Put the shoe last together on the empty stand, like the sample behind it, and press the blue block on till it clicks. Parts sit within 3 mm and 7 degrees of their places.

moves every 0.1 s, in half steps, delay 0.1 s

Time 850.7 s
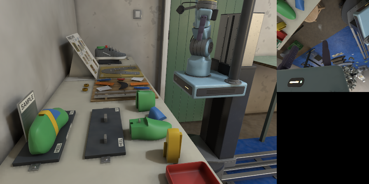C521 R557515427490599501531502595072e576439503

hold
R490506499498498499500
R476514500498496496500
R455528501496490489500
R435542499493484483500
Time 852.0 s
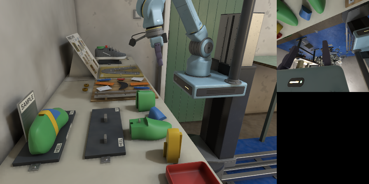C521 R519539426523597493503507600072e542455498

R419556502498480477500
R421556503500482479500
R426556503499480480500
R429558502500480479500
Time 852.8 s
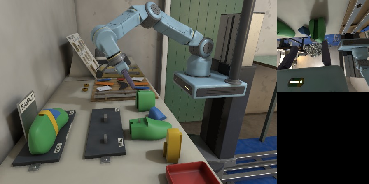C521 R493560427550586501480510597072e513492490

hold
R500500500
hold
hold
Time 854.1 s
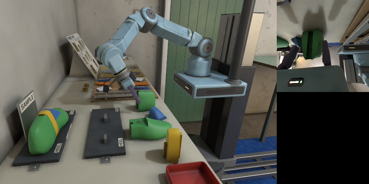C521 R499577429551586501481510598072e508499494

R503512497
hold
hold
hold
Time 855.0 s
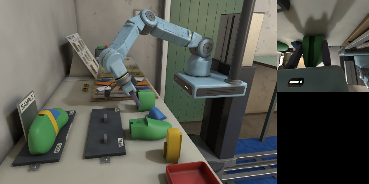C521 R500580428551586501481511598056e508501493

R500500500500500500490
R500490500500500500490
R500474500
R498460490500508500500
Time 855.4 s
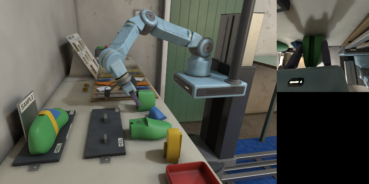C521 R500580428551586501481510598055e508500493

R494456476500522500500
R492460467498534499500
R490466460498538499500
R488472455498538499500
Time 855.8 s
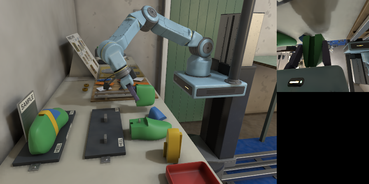C521 R499572424550586493495510599055e510496493

R488480453500536500500
R487482454500536500500
R486484451498536499500
R485486450498538499500
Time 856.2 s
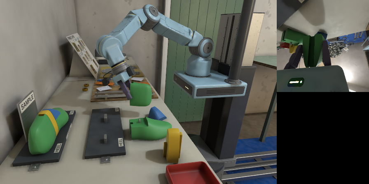C521 R496567414546586480523510597055e511495491

R485488450500538500500
R486490451500536500500
R485492450499536502500
R485494450497536500500
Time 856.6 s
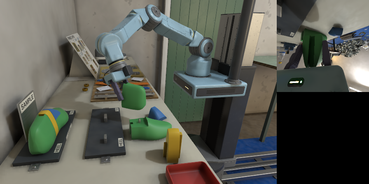C521 R493564403539586468549510587055e513496486

R485494450497536500500
R486496451500536500500
R484496452500538500500
R484498452499538502500
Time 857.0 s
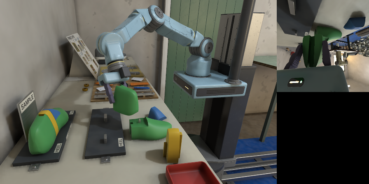C521 R490563392529586458571510570055e516497480

R485498453499536502500
R485500453499536502500
R484502454498536499500
R484504457498536499500
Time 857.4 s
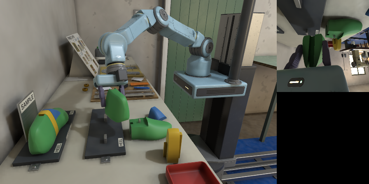C521 R487563382516586452587510548055e520499473

R486508459499538502500
R487510463499536502500
R489510467499534502500
R491512477500528500500
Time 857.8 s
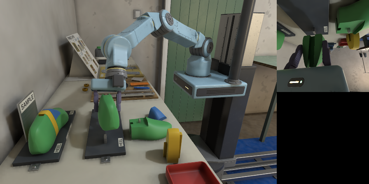C521 R484565373503586449597510522055e525502466

R496514486500518500500
R497512495499510502500
R497506497
R498500499
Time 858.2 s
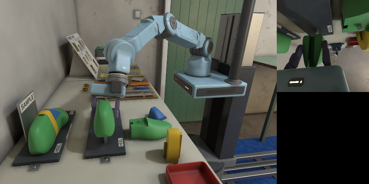C521 R483568369495586449599510507055e528505462

hold
hold
hold
R500500506500496500500
R502504510502494501500
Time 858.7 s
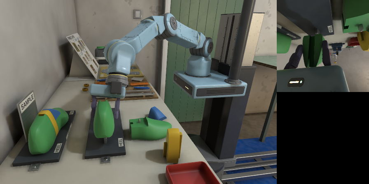C521 R482569369494586449599510507055e528505462

R501510508
R500516503
R500520500
R500520500
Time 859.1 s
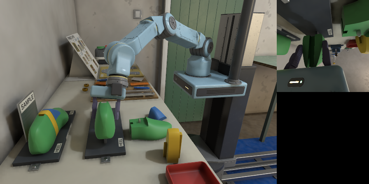C521 R483571370495587450599511509055e527505462

R500522500
R500522500
R500518500
R500512500
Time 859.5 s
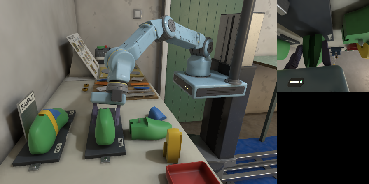C521 R482576370495587450599511509055e526508462

hold
R500500500
hold
hold
R500500500500500500514
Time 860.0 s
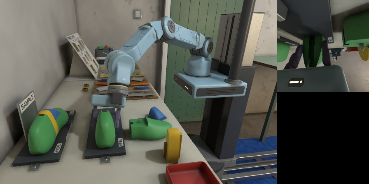C521 R483578370495586450599511509055e526509462

hold
hold
hold
R502498501
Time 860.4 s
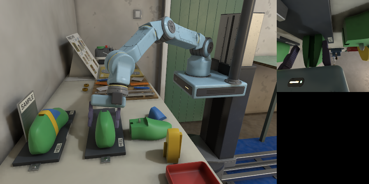C521 R483578370495586450599511509069e526509462

R504494501
R507480504500502500503
R510464506498508499500
R512462505498518499500
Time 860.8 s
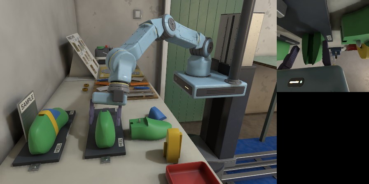C521 R484575371495586450599511508072e527506462

R513474500500528497500
R517486496500534497500
R515490495498536499500
R515490495497536497500
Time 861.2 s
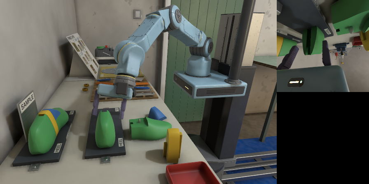C521 R487570371485586451599509486072e532497462

R517492493497536497500
R518494494498536499500
R518494494498536499500
R518496494498536499500
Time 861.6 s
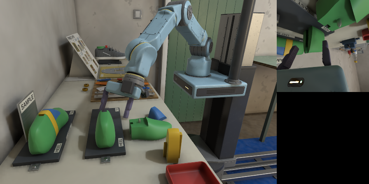C521 R490568370474586455591507460072e542492457

R518496494497536497500
R519496493497536497500
R517496493498536499500
R517498493498536499500
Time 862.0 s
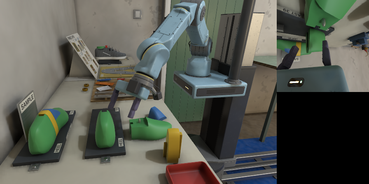C521 R494567369464585462577505437072e553490451

R518500494497536500500
R517500496497536500500
R517500496497536500500
R515500495497536500500
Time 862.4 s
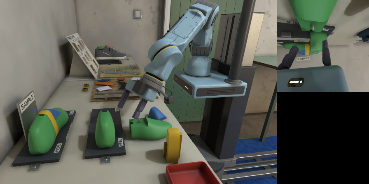C521 R498567368455585471557503418072e564493444

R515500495497536500500
R515502495497536500500
R514504496497534500500
R510506498499528502500
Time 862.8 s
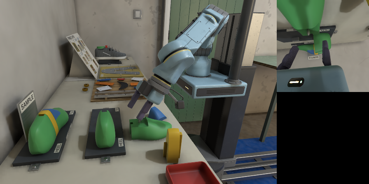C521 R501567367449584483533501406072e571499440

R506506500500520500500
R501504498500512500500
hold
R500502500
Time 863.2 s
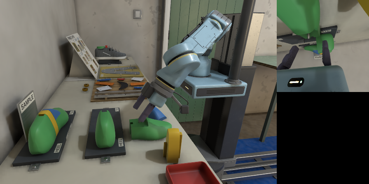C521 R502568366446584489520500402072e574504437

hold
hold
hold
R498518499498502499500
R495538496498504499500
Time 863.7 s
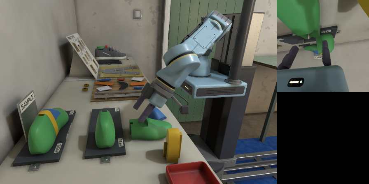C521 R502568366446584489520500402072e574504437

R491556498
R489556501
R490542502
R494526500
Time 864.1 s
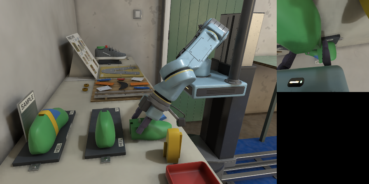C521 R500579366447584490519500402072e572511436

R497512500
hold
hold
R500500500
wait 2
R500500500500500500460
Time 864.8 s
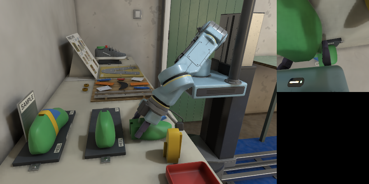C521 R499582366447584490519500402072e571514435

R500500500500500500460
R500500500500500500460
R500500500500500500490
R500500500500500500490
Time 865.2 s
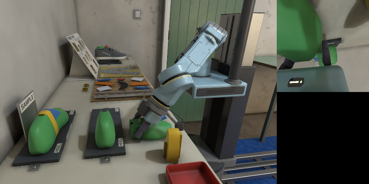C521 R499582366447584490519500402067e571514435

R500500500500500500490
R500496500
R500490500
R500476500500498500500
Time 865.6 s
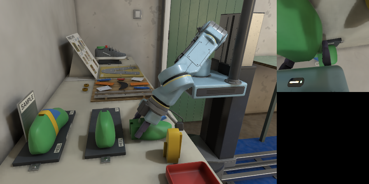C521 R499582366447584490519500402066e571513435

R497462503500492500500
R495456506503482500500
R489460509503472500500
R485466511501466498500
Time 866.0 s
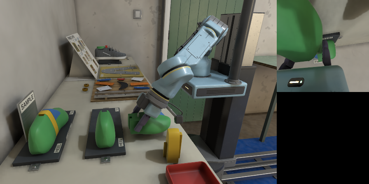C521 R499575367447584486525500403066e571507437

R484474513501464498500
R485480514500464500500
R485484514500464500500
R484484515501462498500
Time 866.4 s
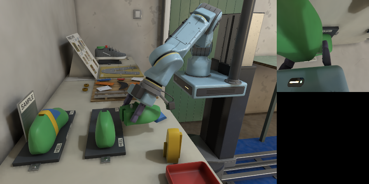C521 R495570369453584473550500413066e565495443

R483488517501462498500
R483490517500464500500
R484492515500464500500
R484494515501464498500
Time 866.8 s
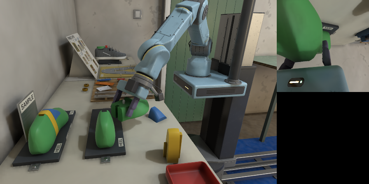C521 R492567372462584461572500430066e554488451

R483496517501464498500
R483498517502464501500
R484498518502462501500
R486500517501462498500
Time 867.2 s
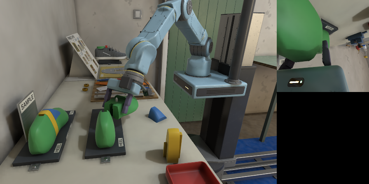C521 R488567375474584452588500453066e540487461

R484500515500464500500
R484502515500464500500
R486504517500464500500
R486506517502464501500
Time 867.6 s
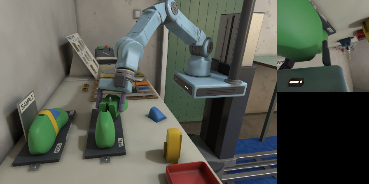C521 R485567378489584447598500479066e528490470

R488506516502464501500
R491506513500470500500
R492510509500476500500
R496510505500482500500
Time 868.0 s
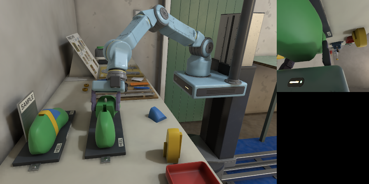C521 R482568382503584446600500504066e519497476

R499506504502486501500
R499504504
hold
hold
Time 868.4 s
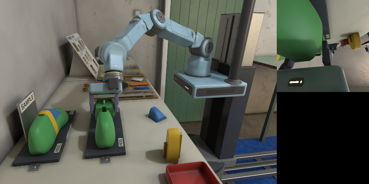C521 R482570382508584446599500515066e517501476

hold
R500508500502498501500
R500516500504498501500
R501520498
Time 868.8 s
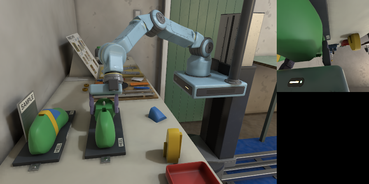C521 R481572382509584447599500515066e517502476

R501518498
R499520502
R499522502
R500522500
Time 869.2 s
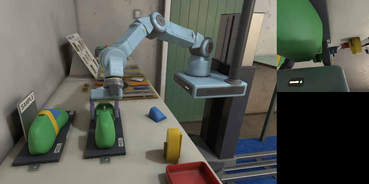C521 R482576382508585448599500515066e517504475

R500512500
hold
R500504500
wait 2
R500502500
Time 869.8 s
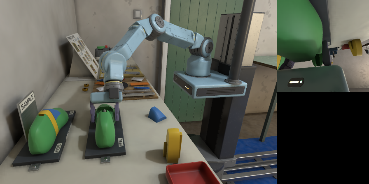C521 R482578382508585447599500515066e516506475

R501502498500500500510
hold
R500502500
hold
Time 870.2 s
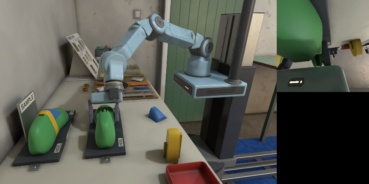C521 R482579382508585447599500515072e516506475

R500498500
R502492501
R503480505502500501481
R505456510503496500500
R508434512504490501500
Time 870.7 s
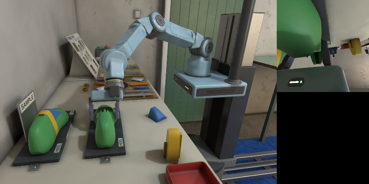C521 R482576383508585448599500515069e517504475

R511434512509480502500
R519446506514470502500
R518462500517466504500
R514472499516466506500
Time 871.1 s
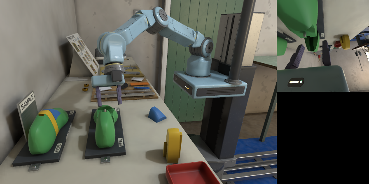C521 R485563385515589457595500532053e519499475

R515478497515466507500
R515484497516464509500
R517486496516464509500
R518486497515464510500
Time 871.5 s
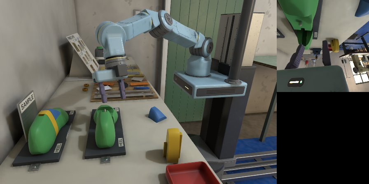C521 R488558384519594472583500556053e524502467

R523490501512466510500
R526492504512466510500
R524494502514466512500
R521496500512464513500
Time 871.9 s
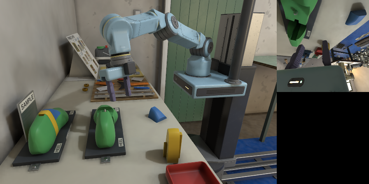C521 R493556385517598485566500575053e529505460

R520496499510464513500
R518496497508466515500
R518498492508466515500
R513496490507466517500
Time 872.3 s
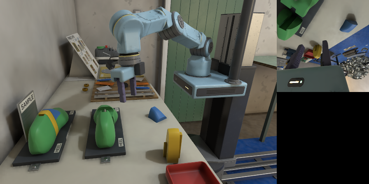C521 R497556384508600496544500590053e534504457

R510498485507466517500
R509498484505466515500
R510500479503464515500
R508498478501464517500
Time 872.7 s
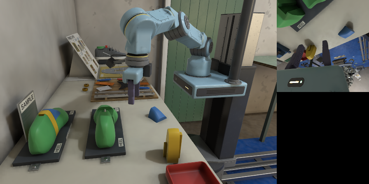C521 R499555381497600501519500598053e539504453

R508498475503466518500
R505498473501466517500
R506498471500466516500
R505498470498466517500
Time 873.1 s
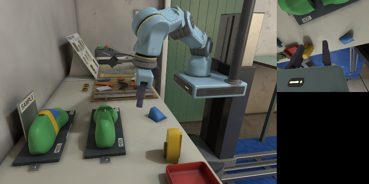C521 R501555376484599499493500600053e543503450

R508502472497464519500
R510502477496464517500
R511500481494466516500
R514502481493466515500
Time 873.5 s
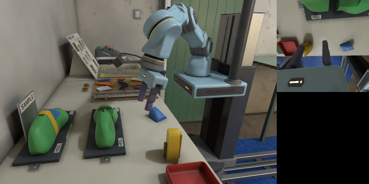C521 R503555370473596491467500594053e546499450

R515502479493466515500
R514502481493466515500
R515506479491464513500
R514504481490464512500
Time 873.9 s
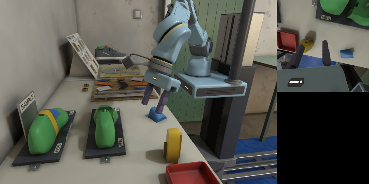C521 R506556366467592478444500583053e546493453

R514504481490466512500
R515504479488466514500
R515504479487466512500
R515506479487466510500
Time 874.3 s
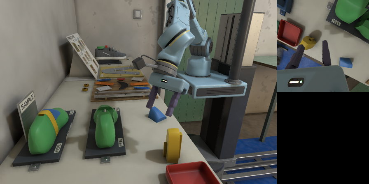C521 R509556361466586461424499565053e545488456

R515508479487464510500
R517506480485464508500e472504518
R516506482483466507500
R514506481485466505500
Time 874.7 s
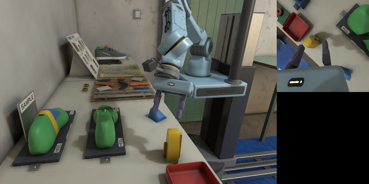C521 R513558357473579444410500543053e541488460

R517508480485464505500
R514508483485464505500
R513508485483466504500
R513508485485468503500
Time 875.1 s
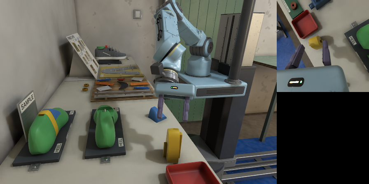C521 R516559353487571430402500519053e533492463

R513512488489474501500e445564524
R507506492492482501500e447568525
Re466546518
hold
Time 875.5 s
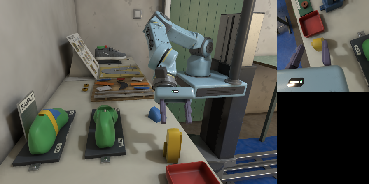C521 R518561351498565424400499502053e522504468

hold
hold
hold
hold
R498510493
